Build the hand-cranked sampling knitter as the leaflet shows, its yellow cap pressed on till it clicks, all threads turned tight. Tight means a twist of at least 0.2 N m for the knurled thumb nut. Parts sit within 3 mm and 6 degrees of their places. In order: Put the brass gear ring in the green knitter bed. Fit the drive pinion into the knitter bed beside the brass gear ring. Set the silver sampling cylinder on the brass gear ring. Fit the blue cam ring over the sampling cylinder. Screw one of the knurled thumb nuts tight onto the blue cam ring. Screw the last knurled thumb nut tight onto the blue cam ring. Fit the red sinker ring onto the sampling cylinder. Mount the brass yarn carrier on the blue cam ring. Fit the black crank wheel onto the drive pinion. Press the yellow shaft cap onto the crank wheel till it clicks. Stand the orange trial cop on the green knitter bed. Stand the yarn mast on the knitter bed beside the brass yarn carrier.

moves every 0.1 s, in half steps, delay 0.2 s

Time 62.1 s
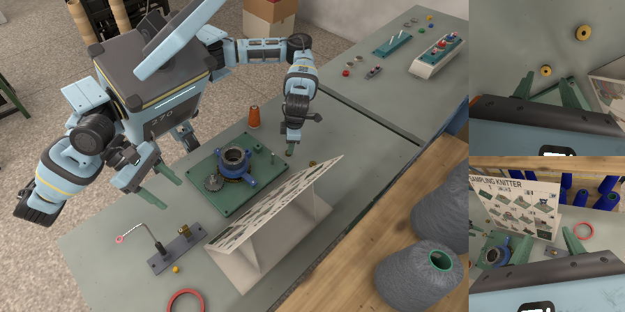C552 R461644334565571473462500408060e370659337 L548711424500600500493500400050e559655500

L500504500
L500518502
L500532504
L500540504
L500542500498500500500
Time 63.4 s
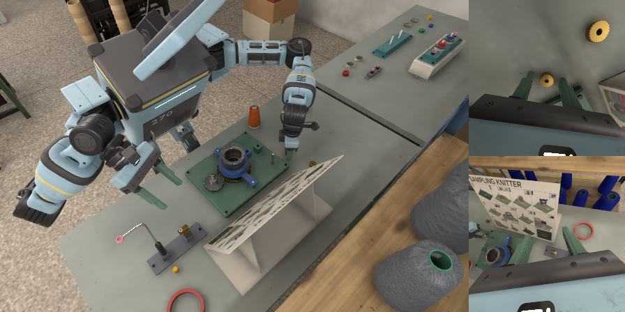C552 R460645334565571473462500408060e370659337 L548723425500600500493500400046e559660501

L500500500500500500468
hold
hold
L500492500
L500476500
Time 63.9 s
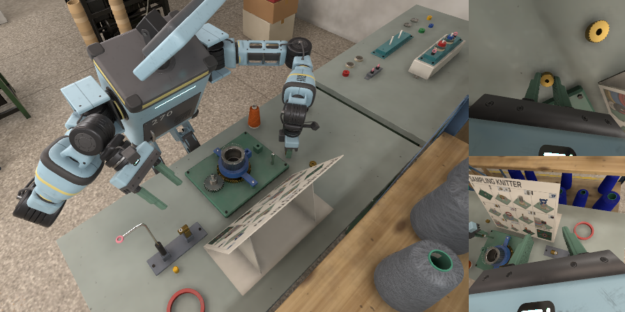C552 R460645334565571473462500408060e370659337 L548723425500600499493500400025e559660501

L500464500
L500462500
L500472500
hold
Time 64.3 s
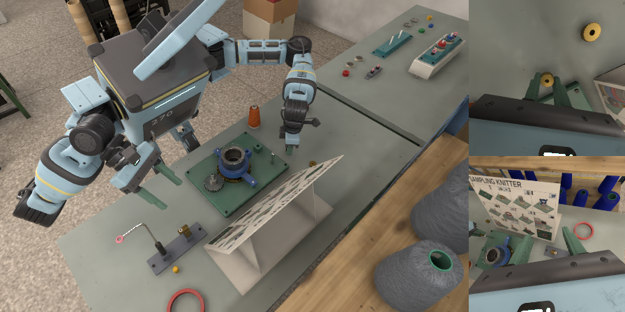C552 R460645334565571473462500408060e370659337 L548716425500600499493499400025e559658501

hold
hold
hold
L500482500
L500460500e498476498
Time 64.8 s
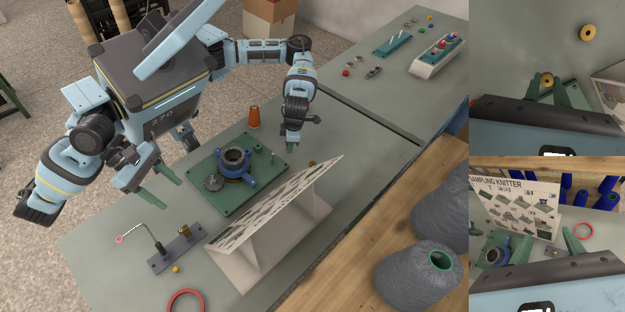C552 R461645334565571473462500408060e370659337 L548715425500600500493500400025e559657501

L500432500
L500412498
L496402500
L486396499
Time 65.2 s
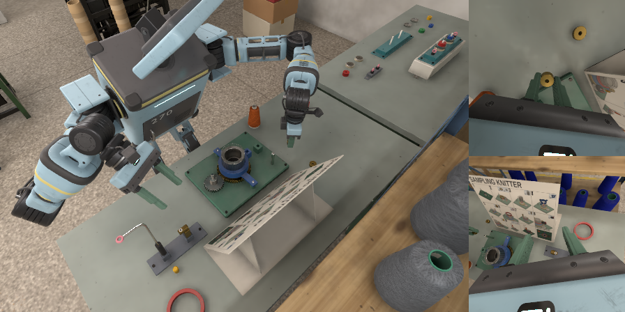C552 R460645333565571473462500408060e370659337 L548701425500600499493499400025e559651501

L460408497
L432428497e492458477
L410456498
L398478497502498500500
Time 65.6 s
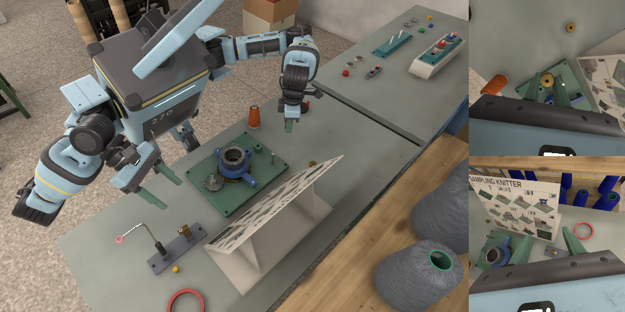C552 R461645334565571473462500408060e370659337 L540682425500600499493499400025e557642498

L394492495
L392498494
L392502496
L392500496e478474440
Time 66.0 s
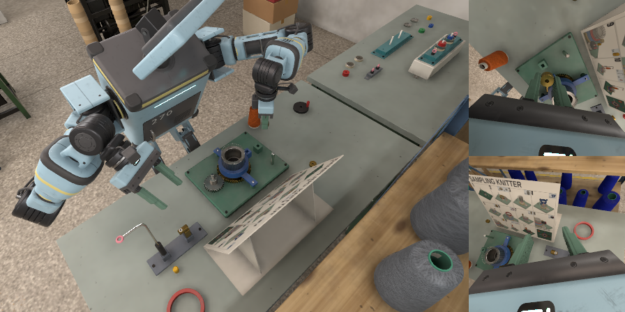C552 R461645334565571473462500408060e370659337 L517679423500600500494500400025e555637488

L392500496e471470434
L392502496
L394508497
L400520497
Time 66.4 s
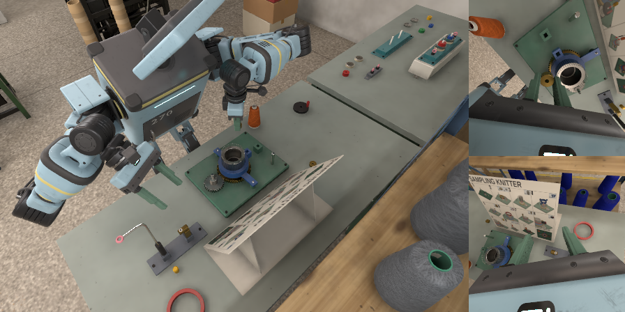C552 R460645334565571473462500408060e370659337 L493679422500600500494500400025e549632474

L416546498
L438572498
L468588498
L490590501
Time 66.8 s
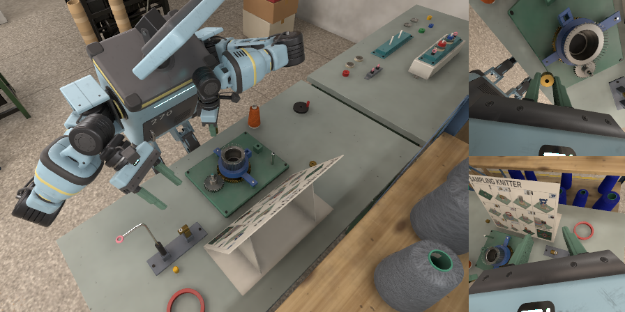C552 R460645333565571473462500408060e370659337 L474689421500600501494501400025e542632458

L500572502e501534488
L500548500
L500522500
hold
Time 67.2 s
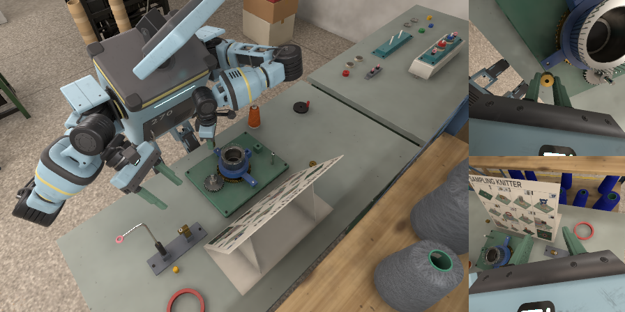C552 R461644334565571473462500408060e370659337 L473705421500600500494500400025e542640455

L502500500
hold
L502500500
L512502501
L522506504
L522510504498500498500
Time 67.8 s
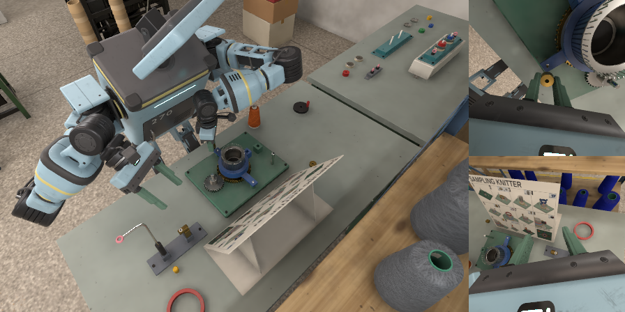C552 R460645333565571473462500408060e370659337 L474706421500600500494500400025e542641456

L516510501
L508510501
L504512500
L502512500
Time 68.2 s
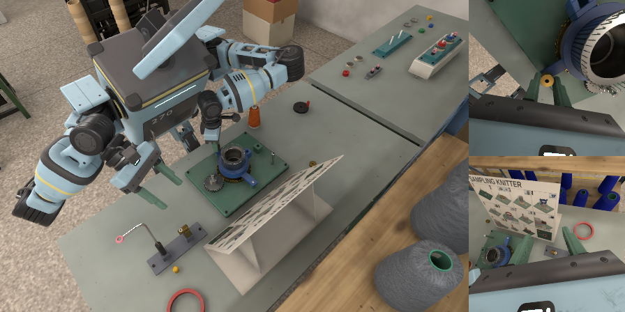C552 R461645334565571473462500408060e370659337 L478708422501600500494500400025e544642458

L500510500
hold
hold
L500506500502544500500
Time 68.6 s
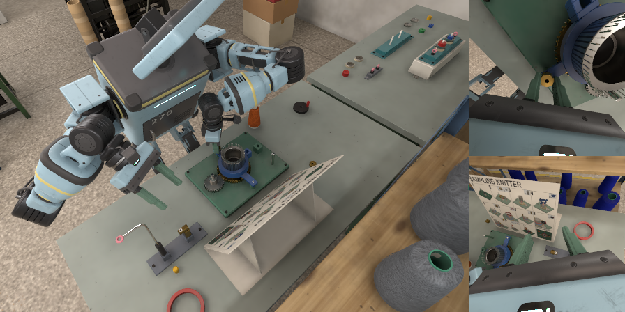C552 R460644334565571473462500408060e370659337 L478710422501600499494499400023e545643458

L500506500502590500500
L500506500502606502500e502508500
L500506500502606502500
L500504500500606500500
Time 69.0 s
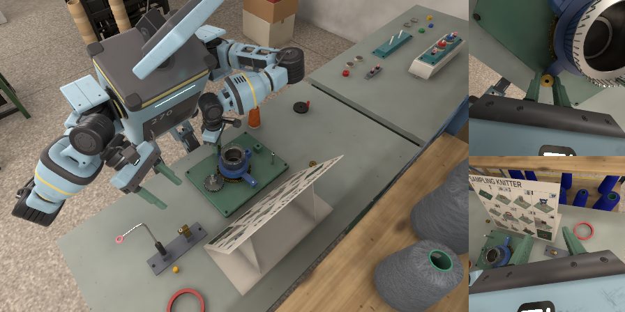C552 R460645334565571473462500408060e370659337 L478710422501600499453500411023e545644458

L500504500500608500500
L498504500502608500500e502510498
L498504500502608500500
L498504498502608502500e502506500
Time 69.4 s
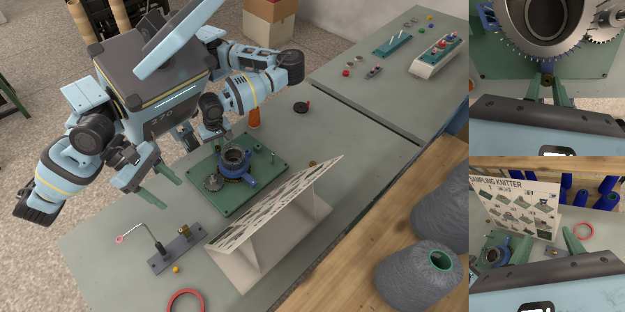C552 R461644334565571473462500408060e370659337 L478710422501600500402501481023e545646458

L498504498502608502500
L498504500500608502500
L496504500500608502500
L496504500502608502500e500508498
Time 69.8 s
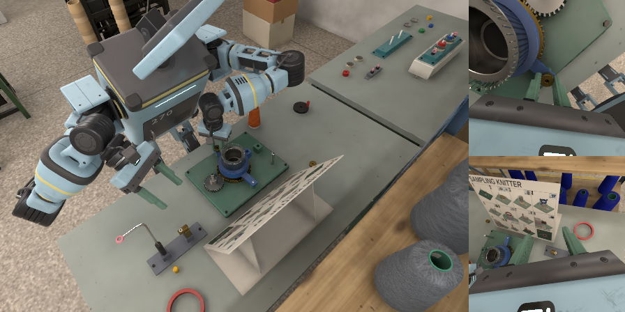C552 R461645334565571473462500408060e370659337 L478710422501600499418501557023e545648458

L496504500502608502500
L496504500502608502500
L496504500502606502500e498504498
L496504500502606500500
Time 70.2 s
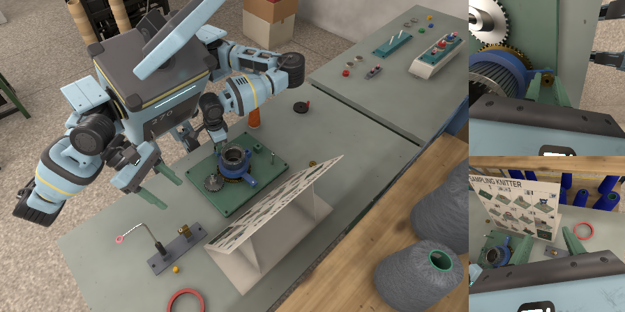C552 R461645334565571473462500408060e370659337 L479710422501600499484501599023e546650458

L496504502502608500500
L496504502502608500500
L496504502502608500500
L496504502504608500500e498504496
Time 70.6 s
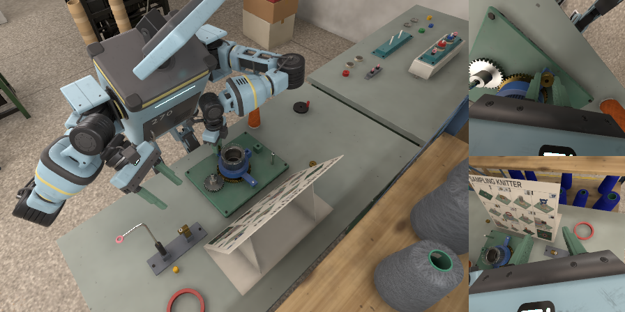C552 R461645334565571473462500408060e370659337 L478710422501600499551501586023e546651458

L496504502504608500500
L496504502502608500500
L498504502502608500500e502506500
L498504502502608500500
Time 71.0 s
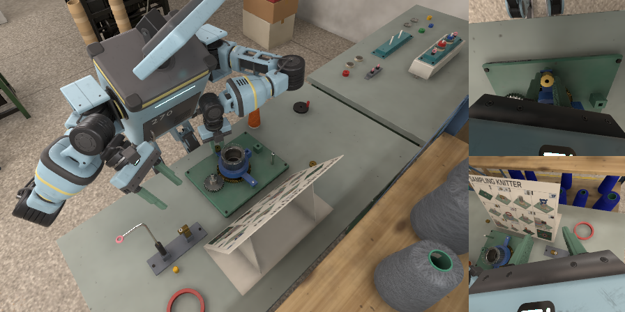C552 R461645334565571473462500408060e370659337 L478710422501600499597500523023e546652458

L498504502502608500500
L498504502502608500500e500506498
L498504502502600500500
L498504502502564500500
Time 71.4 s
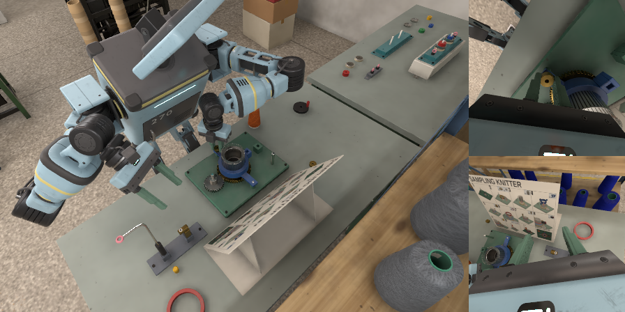C552 R460645334565571473462500408060e370659337 L478710422500600499584499447023e546653458

L498504502502524500500
hold
hold
L500504502502502500511
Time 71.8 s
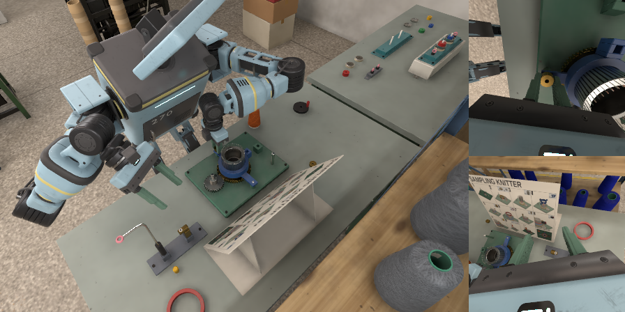C552 R461644334565571473462500408060e370659337 L478710422500600499559499419023e546653458

hold
hold
hold
L498498500500476500500
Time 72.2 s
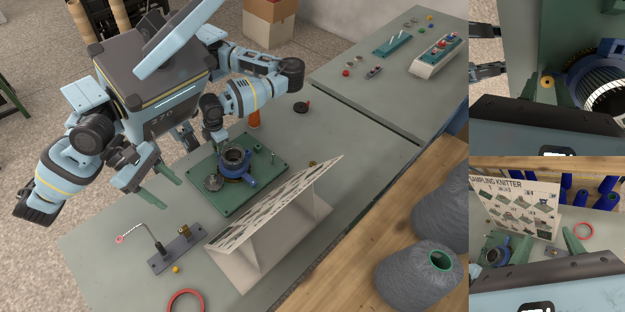C552 R460645334565571473462500408060e370659337 L478710422500600500558500418034e546654458

L500498500500434500500e498490500
L500500500500406500500
L500500500500398498500
L500502500500396500500
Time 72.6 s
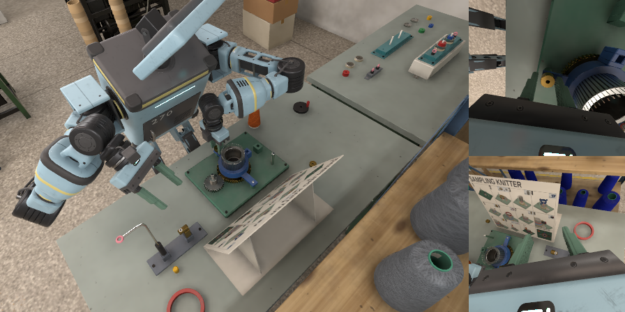C552 R461644334565571473462500408060e370659337 L478710422500600500581500441034e546652458

L500500500498396500500e498494500
L500500500500396500500
L500500500500396500500
L500500500500396500500e498490500
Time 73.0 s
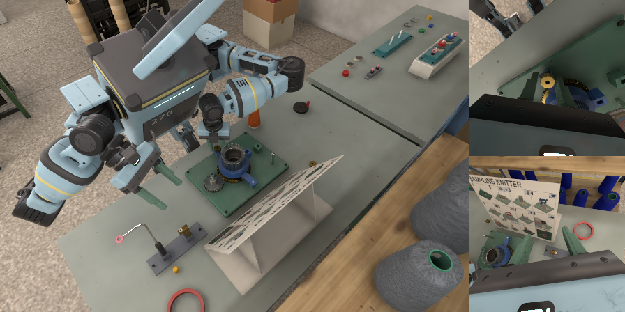C552 R461645334565571473462500408060e370659337 L478710422500600499599500515034e546652458

L500500500500396500500
L500500500500396500500
L500500500500396500500
L500500500500396498500
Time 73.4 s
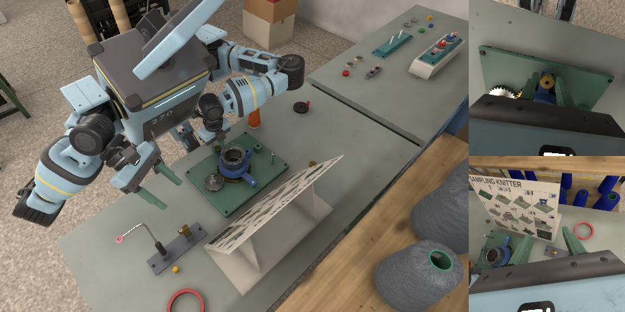C552 R460645334565571473462500408060e370659337 L478710422500600500559500581034e546651458

L500500500500394498500e500488500
L500500500498396500500
L500500500498396500500
L500500500500396500500
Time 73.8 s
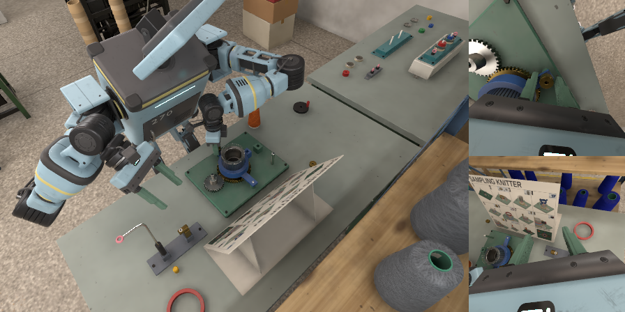C552 R461644334565571473462500408060e370659337 L478710422500600500484500599034e545649458

L500500500500396500500e498488500
L500500500500396500500
L500500500500396498500
L500500500500396498500
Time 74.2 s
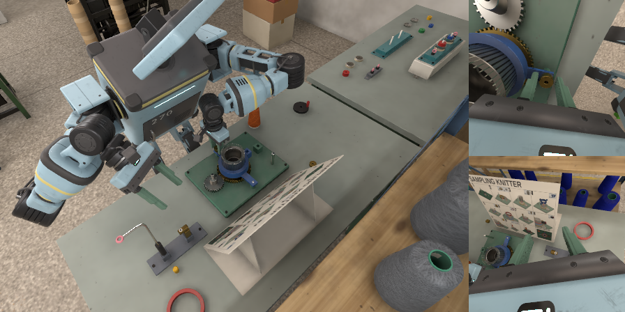C552 R460645333565571473462500408060e370659337 L478710422500600500414500551034e545648458

L500500500500396500500
L500500500498396500500e500490502
L500500500498396500500
L500500500500396500500
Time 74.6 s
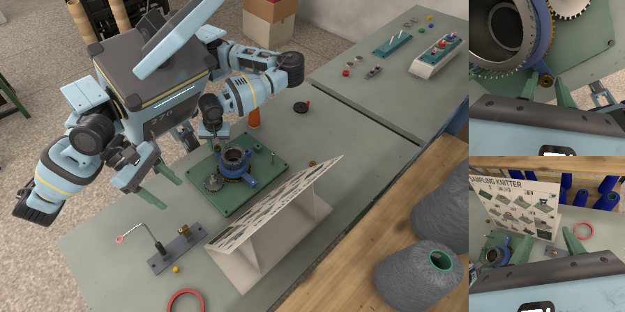C552 R460645333565571473462500408060e370659337 L478710422500600500401500485034e545647458

L500500500500396500500e498490500
L500500500500396498500
L500500500500396498500
L500500500500418500500
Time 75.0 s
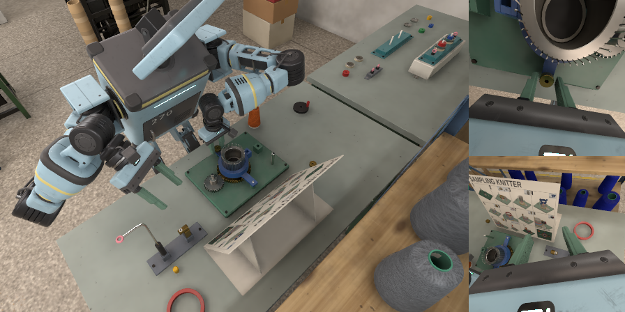C552 R461645334565571473462500408060e370659337 L478710422500600499441500419034e545645458

L500500500500460500500
hold
hold
L500500500500502500466
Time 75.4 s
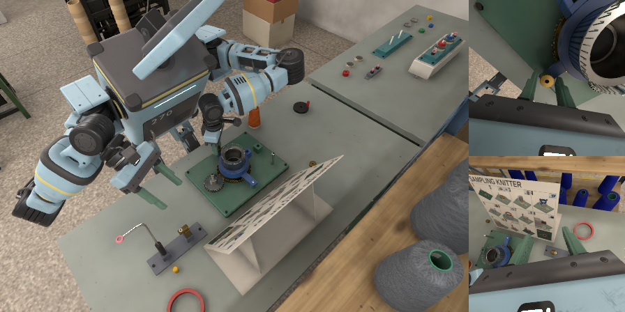C552 R461645334565571473462500408060e370659337 L478710422501600500484500401034e545645458

hold
hold
hold
hold
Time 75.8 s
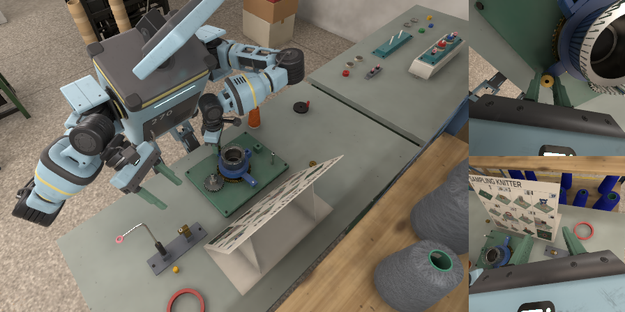C552 R460645334565571473462500408060e370659337 L478710422501600500483500401023e545645458

hold
L500500500500506500500
L500500500500542500500e500498500
L500500500500582500500
L500500500500602502500
L500500500500604502500e502508502
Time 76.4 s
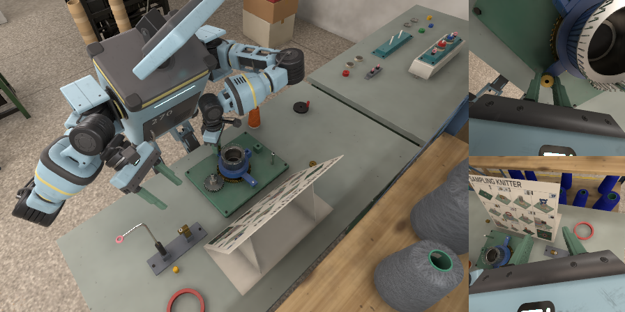C552 R461645334565571473462500408060e370659337 L478710422501600500462500407023e545645458

L500500498500604500500
L500500498502604500500
L500500498502604500500e502502500
L498500498502604500500
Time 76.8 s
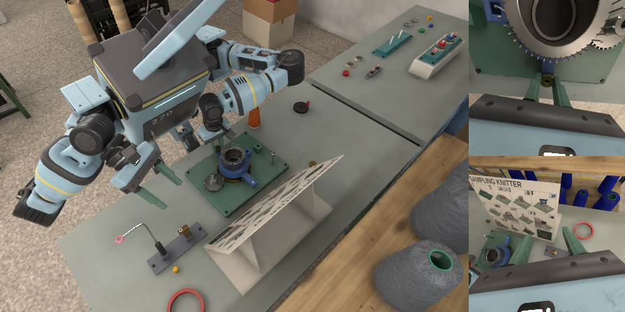C552 R461644334565571473462500408060e370659337 L478710422501600499408500461023e545647458

L498500498500604502500
L498500498500604502500
L496500498502604502500e502504500
L496500498502606502500
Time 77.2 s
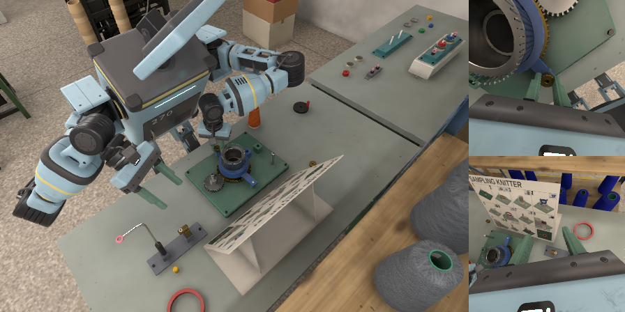C552 R461645334565571473462500408060e370659337 L478710422501600499411501546023e545648458

L496500498502606502500
L496500500502604502500
L496500500502604502500e498502498
L494500500502604502500
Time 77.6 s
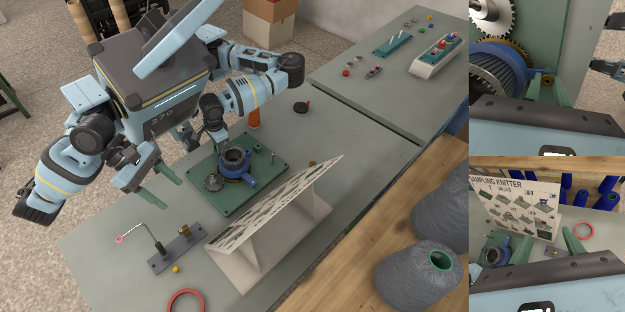C552 R461645334565571473462500408060e370659337 L479710422501600500461501592023e546650458

L494500500502604502500
L494500502502606502500
L496500502502606502500
L496498502502604500500e498502498
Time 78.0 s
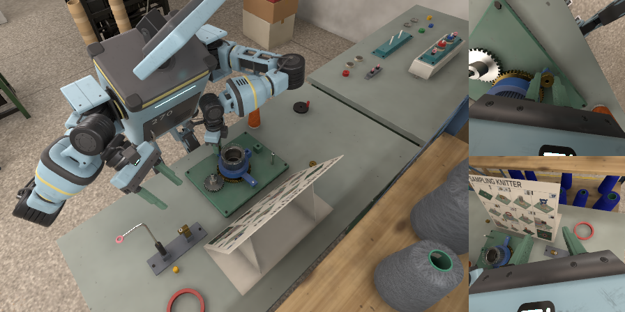C552 R461645334565571473462500408060e370659337 L479710422501600499546501589023e546651458

L496498502502604500500
L496498502504604500500
L496498504504604500500e498504496
L496498504502606500500
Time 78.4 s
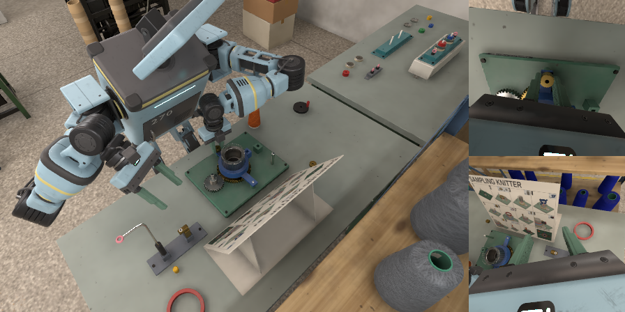C552 R461645333565571473462500408060e370659337 L478710422501600499595500530023e546652458

L498498504502606500500e498502498
L498498504502604500500
L498498504502604500500e500498500
L498498502502598500500
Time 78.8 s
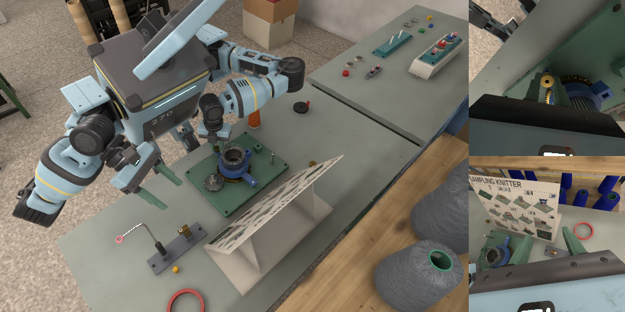C552 R461645333565571473462500408060e370659337 L478710422500600499593499462023e546653458

L500498502502562500500
L500498502
hold
hold
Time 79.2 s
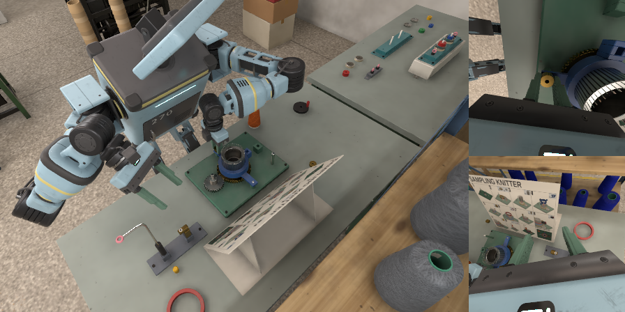C552 R461645333565571473462500408060e370659337 L478710422500600499558499419023e546653458

L500498502502500498511
hold
hold
hold
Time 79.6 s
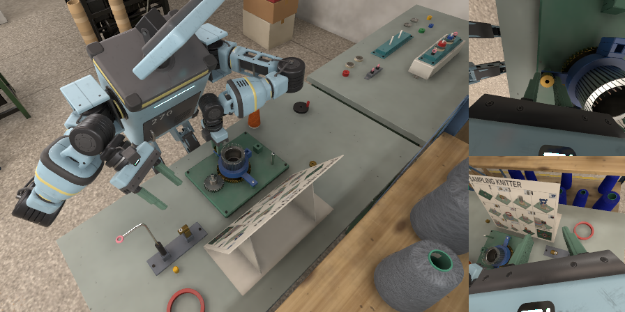C552 R461645334565571473462500408060e370659337 L478710422501600499558499418034e546653458

L500500500500476500500
L500500500500434500500
L500500500500406500500e500494500
L500500500500398500500
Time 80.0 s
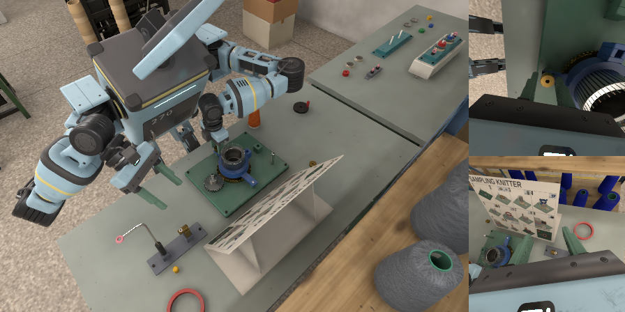C552 R461645334565571473462500408060e370659337 L478710422501600500575499434034e546653458

L500500500498396500500
L500500500498396500500
L500500500500396500500e502492502
L500500500500396500500
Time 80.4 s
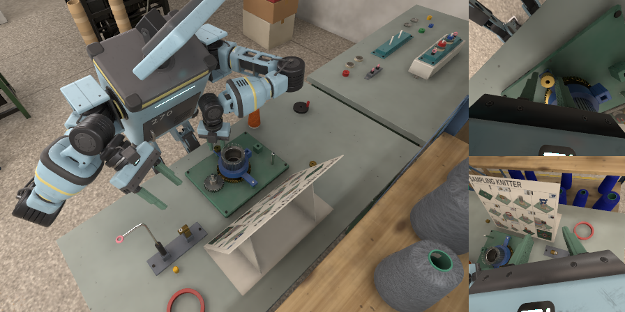C552 R461645334565571473462500408060e370659337 L478710422500600499599500515034e546653458

L500500500500396500500
L500502500500396500500e500496500
L500500500500396500500
L500500500500396500500
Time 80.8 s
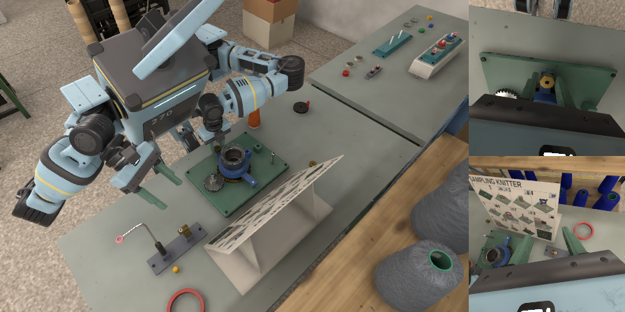C552 R461645334565571473462500408060e370659337 L478710422500600500567500574034e546651458

L500500500498396498500e500490500
L500500500498396498500
L500500500500396500500
L500500500500394500500e500496500
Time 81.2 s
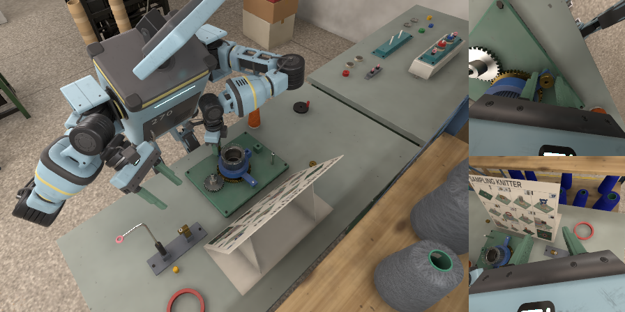C552 R460645334565571473462500408060e370659337 L478710422501600499485501599034e545650458

L500500500500396500500
L500500500500396500500e498492500
L500500500498396500500
L500500500498396500500
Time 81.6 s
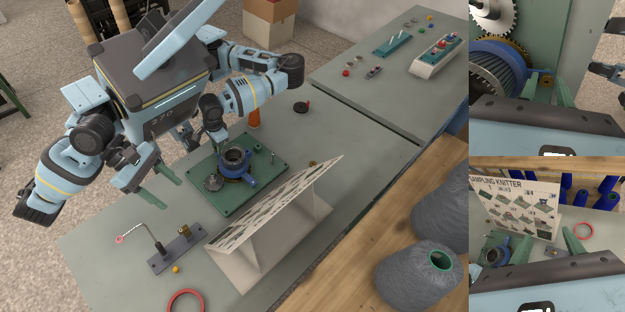C552 R460645334565571473462500408060e370659337 L478710422500600500419500559034e545649458

L500500500500396500500e498492500
L500500500500396500500
L500500500500396498500
L500500500500396500500e498490500
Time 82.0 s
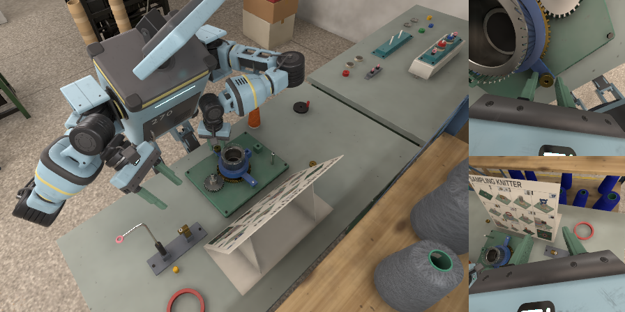C552 R461645334565571473462500408060e370659337 L478710422500600499401500485034e545647458

L500500500500396500500
L500500500500396498500
L500500500500396498500
L500500500498396500500e496488500
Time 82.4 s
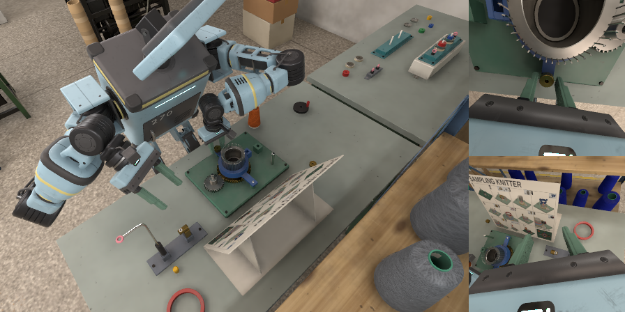C552 R461645334565571473462500408060e370659337 L478710422501600500441500420034e545646458

L500500500498420500500
L500498500500460500500
hold
L500500500
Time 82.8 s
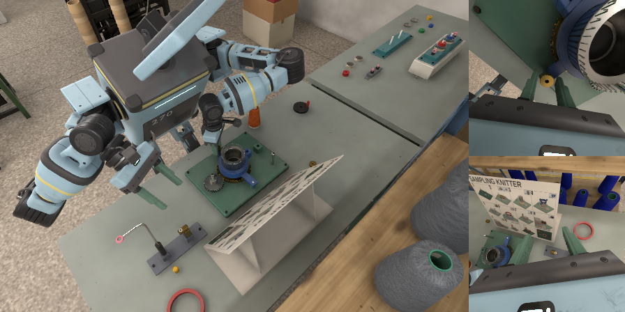C552 R460644334565571473462500408060e370659337 L478710422500600499483500401034e545644458

hold
L500502500500502500466
hold
L500500500500500500500
hold
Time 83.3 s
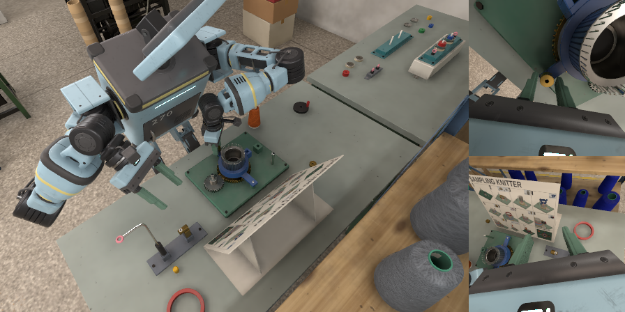C552 R461645334565571473462500408060e370659337 L478710422500600500483500401028e545644458

hold
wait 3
L500498500500524500500
L500498500500564500500
L500498500500594500500
